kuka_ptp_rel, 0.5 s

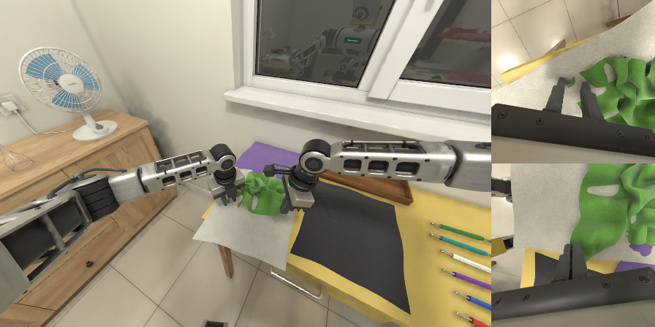R joints 85 35 -104 104 87 -66 -26, 409 -86 858, -2 17 -98, 99 10 0, 2. L joints 59 25 -76 84 61 -85 91, 471 97 793, 3 -2 -100, 57 -82 4, 25. Torso joints 411. Base. Head 5 42. Camera 123 7 1291, 74 6 -67, 9 -100 0

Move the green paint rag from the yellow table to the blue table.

R: GRIP(1.2)
L: PTP_REL {A1 0.54, A2 -2.35, A3 0.08, A4 -2.93, A5 -0.01, A6 0.04, A7 -0.64}
L: GRIP(7.1)
